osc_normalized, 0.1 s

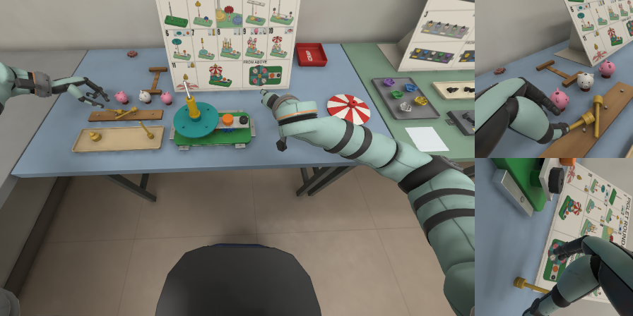R 603 -117 58, 60 -47 -65, 66 75 6, 81, tips 13 -10 103, 20 89 104, 6 90 105. L 619 442 46, -15 -56 -81, -96 27 0, 7, tips 12 -26 104, 13 -53 105, 5 -37 62. Base. Head 1 46. Camera 214 3 440, 47 1 -88, 2 -100 0

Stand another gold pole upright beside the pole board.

[0.000, 0.000, 0.000, 0.000, 0.000, 0.000, -1.00, 0.000, 0.000, 0.000, 0.000, 0.000, 0.000, 0.000, 0.000, 0.000, 0.000, 0.000, 0.000, 0.000, 0.000, 0.000, 0.81, 0.000, 0.000, 0.000, 0.000, 0.000, 0.000, 0.000, 0.000, 0.000, 0.000, 0.000, 0.000, 0.000, 0.000]
